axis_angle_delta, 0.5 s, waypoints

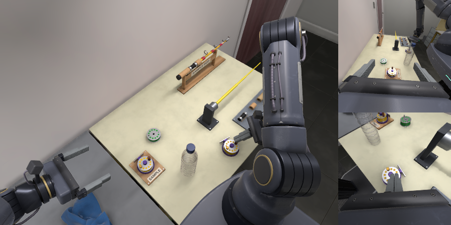R 229 -384 63, 45 51 -73, 75 -66 1, 0. L 456 86 276, -8 -93 -35, -100 8 2, 110. Base. Camera 122 108 882, 41 -40 -82, -73 -69 -2

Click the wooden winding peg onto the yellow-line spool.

right position: -0.6 -0.8 2.4; rotation: -0.64 0.77 -0.04 0.2; gripper: 4.0
left position: 0.0 0.0 0.0; rotation: 0.15 -0.91 -0.38 0.1
base: 0.0 0.0 0.0
